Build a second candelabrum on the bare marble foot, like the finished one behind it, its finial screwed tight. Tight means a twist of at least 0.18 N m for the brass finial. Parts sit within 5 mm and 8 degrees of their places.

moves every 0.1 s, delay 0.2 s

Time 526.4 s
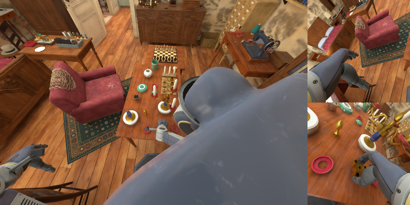C558 R514707320500600500515500599044t515519624i523578625m506578625r490541557l479541552e567620252 L390625257500600500571500429096t515512623i521394624m504394625r487393622l472396602e439633203 E455557

R470462511500488500500e500504512
R464464513501487500500e493509515
R461467513500486500500
R459470514500486500500
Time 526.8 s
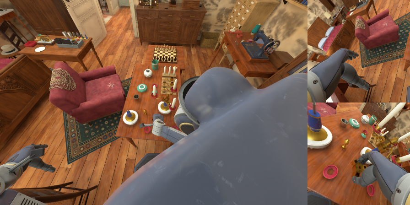C558 R501691325500600500496500600044t515519624i523578625m506578625r490542556l478542551e567622257 L390625257500600500571500429096t515512623i521394624m504394625r487393622l472396602e439633203 E455557

R458472515501487500500
R457474515501487501500
R456475514500486501500
R456477515500486500500
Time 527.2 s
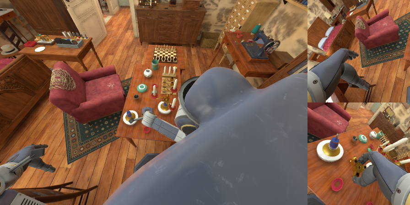C558 R482679331500600500476500597044t515519624i523578625m506578625r490542556l478542551e556629264 L390625257500600500571500429096t515512623i521394624m504394625r487393622l472396602e440633202 E455557

R456480515501487500500
R457484515501488500500
R463490513500489501500
R469495511500491501500
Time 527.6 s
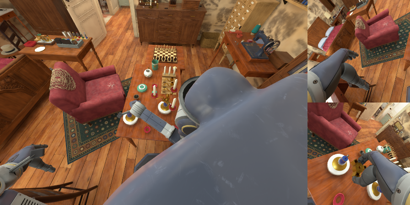C558 R462670338500600500457500590044t515519624i523578625m506578625r490542556l478542551e538634272 L390625257500600500571500429096t515512623i521394624m504394625r487393622l472396602e440633202 E455557

R478503507501493500500
R487509504501495500500
R495511502500497501500
R500508500
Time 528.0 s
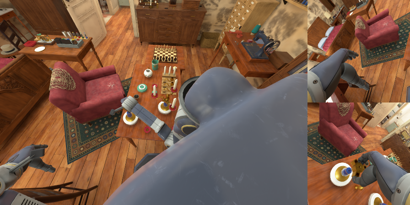C558 R452672342501600500446500584044t515519624i523578625m506578625r490542556l478542551e529635275 L391625257500600500571500429096t515512623i521394624m504394625r487393622l472396602e440633202 E455557

R502504499
R501500499
hold
hold
